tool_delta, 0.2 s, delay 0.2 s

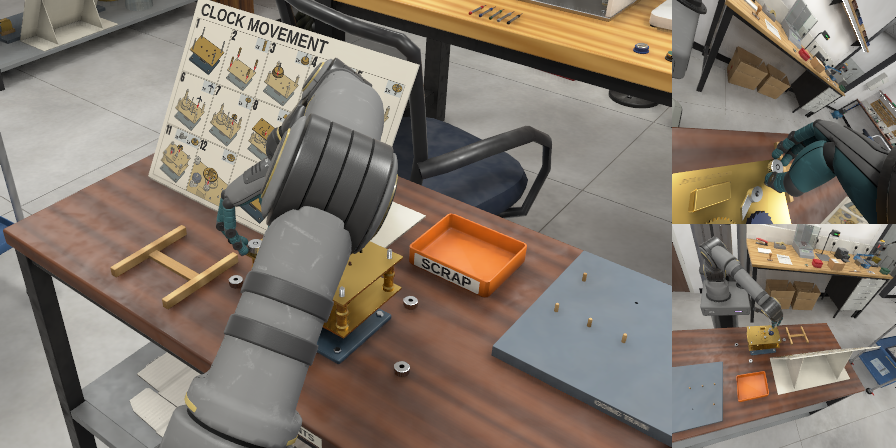R -105 584 800, 1 100 1, -100 1 -5, 18, tips 13 22 105, 21 52 106, 5 53 105. Base. Camera 702, 0 57 82, 100 1 0

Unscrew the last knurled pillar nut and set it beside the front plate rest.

R501499500500501613504t500500499i499505499m500503501 B500500500
